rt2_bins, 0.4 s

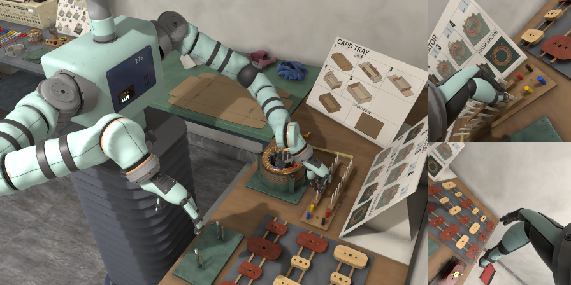R 457 -325 1166, 0 0 -100, 100 0 0, 81, tips 13 -10 103, 18 89 104, 3 90 105. L 590 170 872, 7 1 -100, -99 -8 -7, 0, tips 13 -33 105, 14 -45 106, 5 -37 62. Base. Camera 835 -728 1765, -45 65 -61, 85 52 -7

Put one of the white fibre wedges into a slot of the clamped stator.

0 128 128 128 128 128 128 0 128 128 128 128 128 128 128 128 128 127 128 143 128 128 130 255 128 127 128 128 128 128 128 128 125 128 128 128
